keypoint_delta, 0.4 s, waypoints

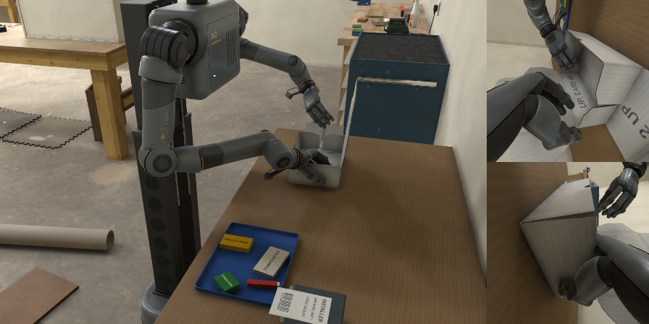R 247 707 1224, 71 70 -7, 27 -17 95, 9, tips 16 33 123, 24 58 123, 6 59 123, -14 60 121. L 294 618 1483, 66 72 -23, 27 7 96, 33, tips 17 -20 124, 26 -70 126, 6 -69 124, -15 -69 121. Base. Camera 741, -1 47 88, 100 2 0

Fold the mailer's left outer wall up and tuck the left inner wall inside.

R499507499505497510500500493t501508499i500500500m500500500r500499500 L582470573415553479417527469t500502500i500495499m500494500r499494500
